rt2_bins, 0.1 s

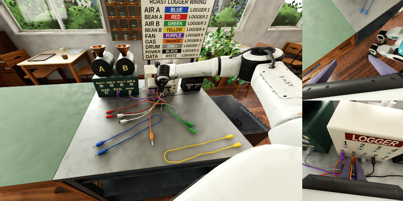R 640 -360 891, 57 -23 -79, -38 -92 0, 14. L 327 393 1021, 17 -20 -97, -77 -64 0, 128. Base. Head -29 40. Camera 144 -41 1302, 67 -37 -64, -49 -87 0

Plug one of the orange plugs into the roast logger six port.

0 131 127 127 127 125 128 255 128 128 128 128 128 128 0 128 128 128 128 128
